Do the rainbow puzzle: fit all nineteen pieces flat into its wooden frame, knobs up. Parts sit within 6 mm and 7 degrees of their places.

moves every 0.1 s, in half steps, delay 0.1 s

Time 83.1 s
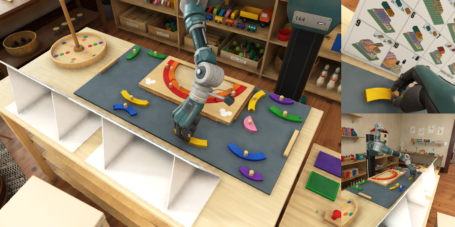C547 R506686398500600500425500434006t515535626i524557626m507556626r491540566l478539559e516611494

Rr499501498l500500498
Rm500500499
Rm500499499r500500498
hold
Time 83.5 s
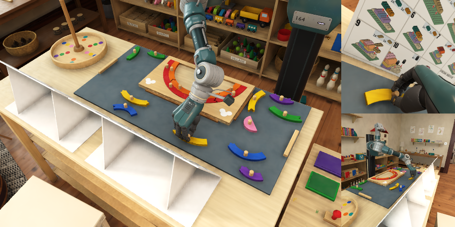C547 R506686398500600500425501434005t514537625i524558626m506557626r490541564l478539558e516611494

R503488500
R504474501
R504456501
R503444502t502505498r500501499l501500499
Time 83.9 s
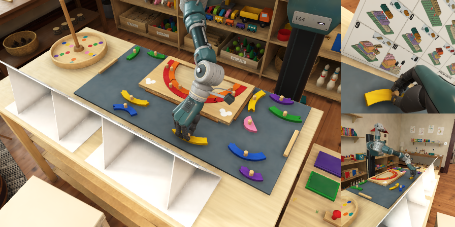C547 R506683398500600500425500434005t514537625i524558626m506557625r490540563l478539557e515609495

R510448513500494500500
R520460527500488500500e489478534
R534474555500476500500e482478561
R547482577500464500500
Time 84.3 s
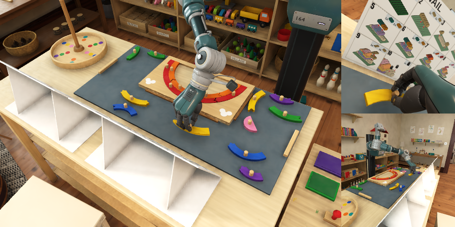C547 R509673402500600500429500429005t515537624i524558626m506557625r490541562l479539556e513604503

R556490596498456499500
R561496602498452499500
R564500602501452498500e490508614
R564502602501452498500e499510609
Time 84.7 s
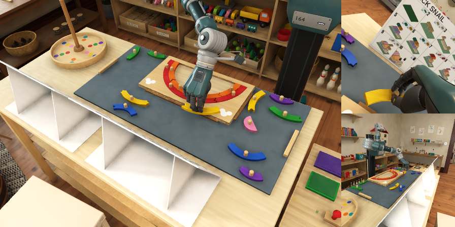C547 R520671423500600499456499410005t515537624i524558626m506557625r490541562l479539556e509605527

R564500602500450497500e507514612
R564502602500450497500e514518612
R560500597501454498500e519520601
R555504588501458498500e523524589
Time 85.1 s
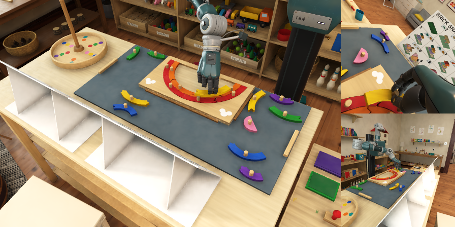C547 R533671445502600499491499400005t515537624i524558626m506556625r490541562l479539556e512608550

R541516563501470498500
R526530539501482498500
R513524520500490500500
R505508506500496500500
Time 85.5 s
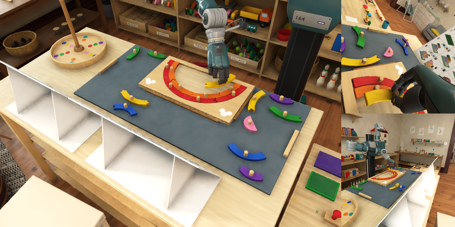C547 R540675457502600500510500401005t515537624i524558626m506556625r490541562l479539556e514612560

hold
hold
R500508503492502497500
R501518506488504493500
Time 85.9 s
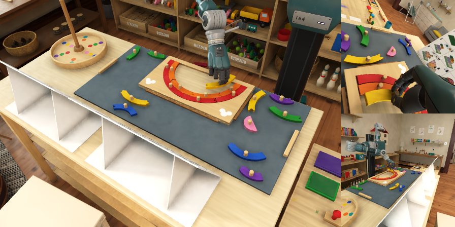C547 R540676457503600499511499401005t515537624i524558626m506557625r490541562l479539556e515612561

R501522506491504496500
R502522501496502499500
R503522500
R504522501
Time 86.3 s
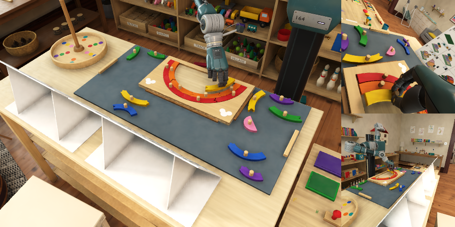C547 R540681458505600493509493401005t515537624i524558626m506556625r490541562l479539556e516614563

R504516501
R504510498
R504504498500498500500
R506500499500496500500
